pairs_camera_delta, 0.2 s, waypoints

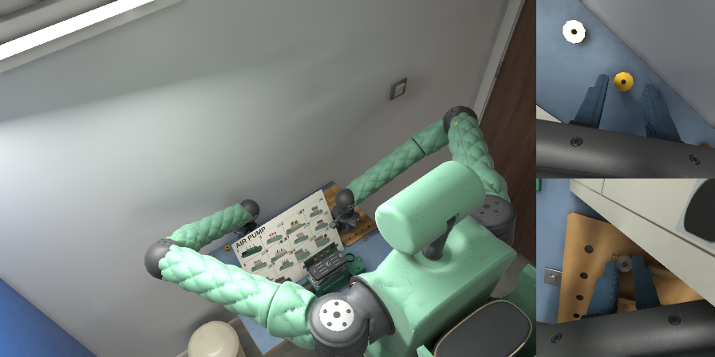R 327 218 1879, 10 64 76, -88 -30 36, 16. L -106 235 1879, -14 53 84, 46 -71 53, 37. Base. Camera 1636, -10 -64 -76

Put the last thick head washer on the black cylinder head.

R: position x=-1 y=-10 z=-12 rotation rx=+0.1 ry=+0.0 rz=+0.0 grip=-2 | L: position x=+0 y=+0 z=+0 | base forward=+0 left=+0 turn_left=+0.0
